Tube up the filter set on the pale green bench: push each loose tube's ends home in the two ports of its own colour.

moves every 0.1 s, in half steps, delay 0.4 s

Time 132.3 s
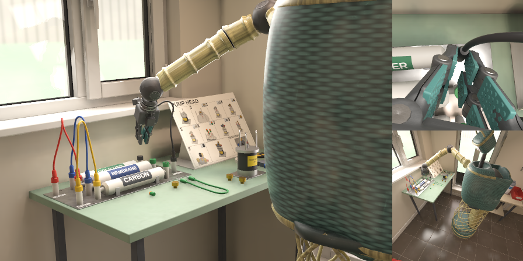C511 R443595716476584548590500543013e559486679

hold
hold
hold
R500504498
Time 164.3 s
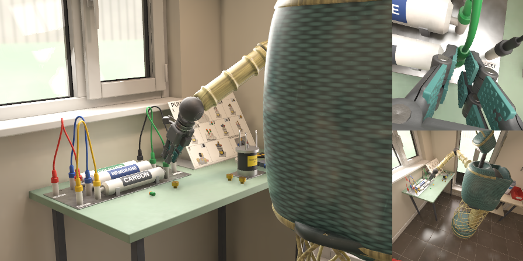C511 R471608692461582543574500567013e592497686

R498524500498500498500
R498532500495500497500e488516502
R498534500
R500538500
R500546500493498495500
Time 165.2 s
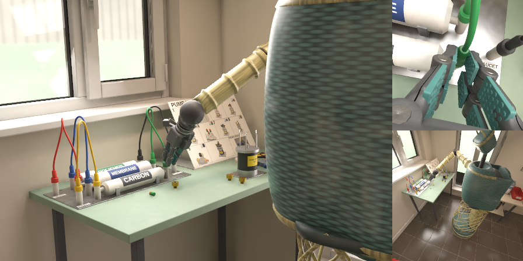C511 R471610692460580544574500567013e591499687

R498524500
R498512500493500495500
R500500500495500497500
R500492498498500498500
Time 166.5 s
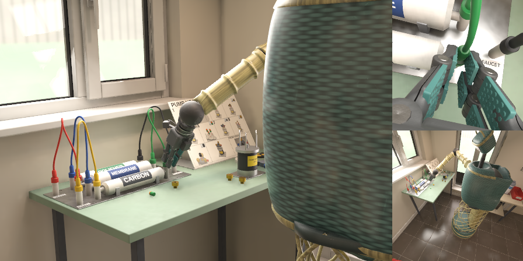C511 R471612692461582542574500567013e591498687

R505490493
R512474486
R519460479e532494499
R521460478
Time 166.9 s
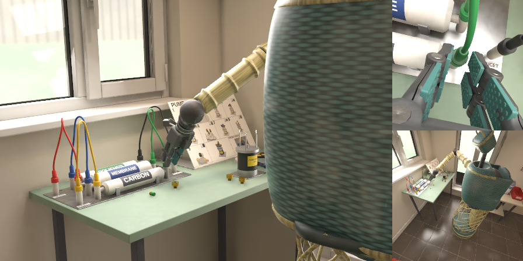C511 R471611692461582543574500567023e592498687

R515470483
R508484488
hold
R500498498
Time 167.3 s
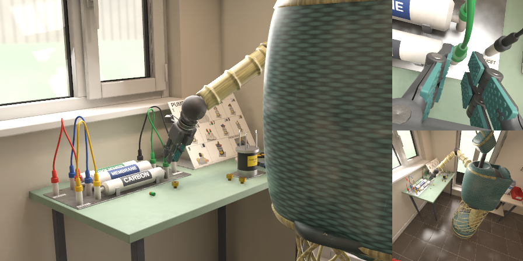C511 R473605689461581543574500567023e596497686

hold
hold
R507486491
R513470484
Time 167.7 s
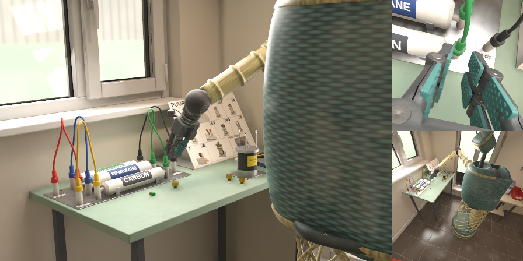C511 R475601687461581543574500567023e600496686

R528442471
R536420460e560490492
R532408452e555488491
R520412452496506501500e535484492
R493442459485526507500
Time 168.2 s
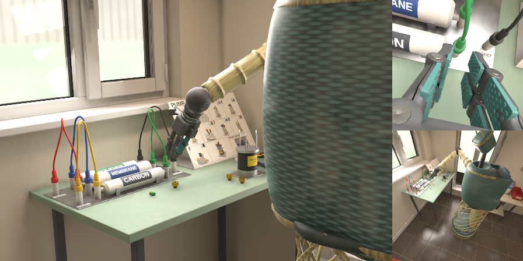C511 R477598685461581543574500567023e602495686

R472478466472546513505
R461500472464558516500
R465506473465564518500
R467510475466564518500
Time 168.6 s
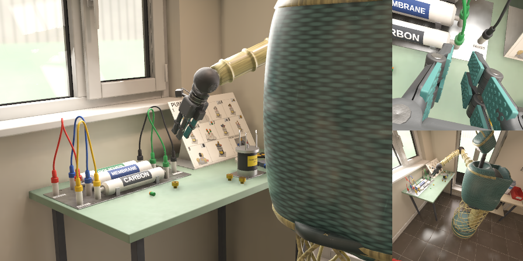C511 R483580676461581543575502566023e614492684

R467514473466564516500e448506503
R465518475466566514500e450508502
R468520477468568514500e452510502
R468520477472568513500
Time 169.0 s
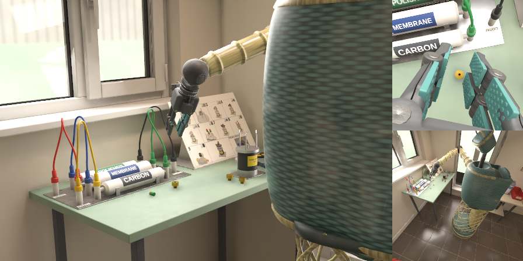C511 R476578670467587537593523528028e603488684

R470522479471568511500
R472526478473568509500
R474528480475570508500
R475530482477572506500
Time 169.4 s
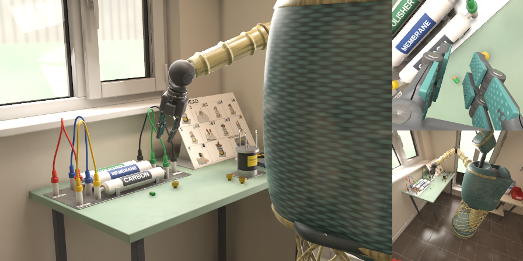C511 R469581664474592529590534473028e591489685

R477530482476570504500e459520499
R477532484478570504500e461524498
R479534485480572503500e463524498
R481536485482574501500
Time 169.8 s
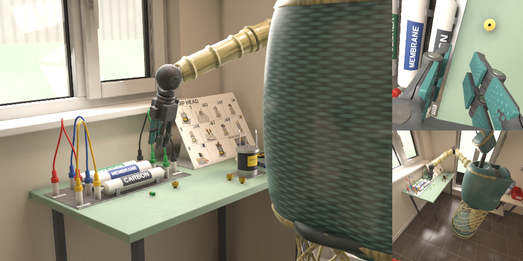C511 R463587660481596522560529426028e580491685

R481536485482572499500
R486538488483572497500
R488538490487572496500
R490546491489570496500
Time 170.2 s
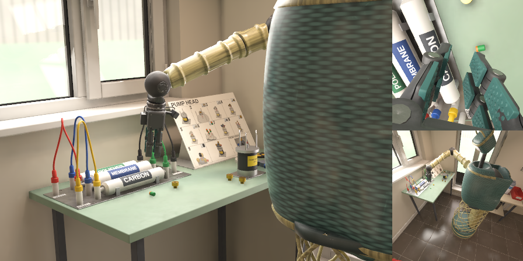C511 R458595657488598514511515402028e571496684

R490550491489564494500
R493548493491546495500
R495538495496528499500
R499520496e496516501
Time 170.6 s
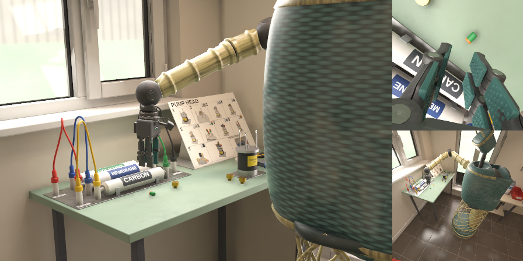C511 R455603654495600506457503410028e563499683

R500504498500504500500
hold
R500500500
hold
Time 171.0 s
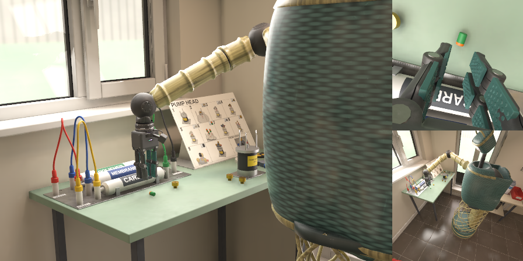C511 R453613653500600500428500431028e557504682

hold
R502506498
R502516498
R502530500500498500500
R500540500
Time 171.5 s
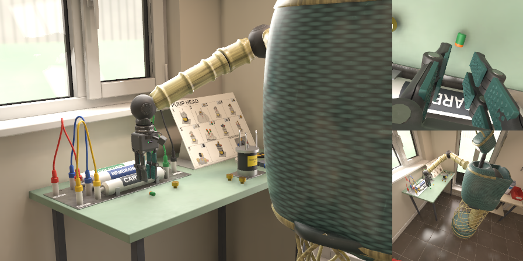C511 R453614653500600500427500432028e557505682

R502544500
R504542497
R502532498500498500500
R500520498
